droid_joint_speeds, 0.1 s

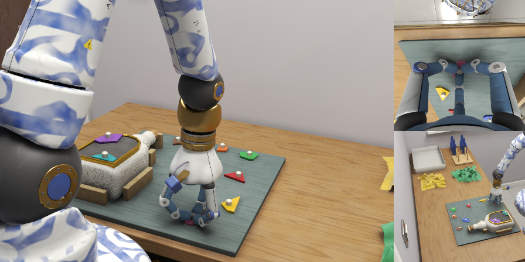R joints -9 19 1 135 1 26 -73, 374 53 17, -1 1 -100, 15 99 1, 8, tips 0 -12 132, 10 6 132, -10 6 132. Torso joints 477. Base. Camera -115 -420 456, 67 65 -36, 71 -70 5

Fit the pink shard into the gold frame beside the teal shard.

[-0.04, -0.18, -0.01, -0.02, 0.01, 0.20, 0.10, 1.00, 0.000, 0.000, 0.000, 0.000, 0.000, 0.000, 0.012, -0.002, -0.006, 0.000, 0.000, 0.000, 0.00]
